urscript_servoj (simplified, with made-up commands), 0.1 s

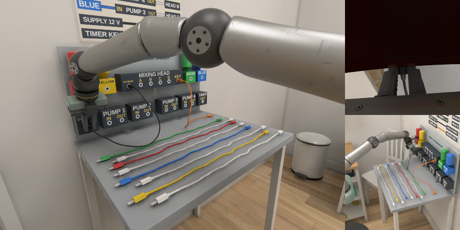R joints -26 66 -6 36 -4 58 25, 785 291 79, 38 0 -93, 0 -100 0, 13. Torso joints 433. Camera 128 422 287, 76 -58 -28, -61 -79 -4
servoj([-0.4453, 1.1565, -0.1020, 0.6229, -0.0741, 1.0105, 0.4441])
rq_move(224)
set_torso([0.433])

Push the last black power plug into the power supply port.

servoj([-0.4489, 1.1338, -0.1059, 0.6725, -0.0784, 0.9608, 0.4471])
rq_move(254)
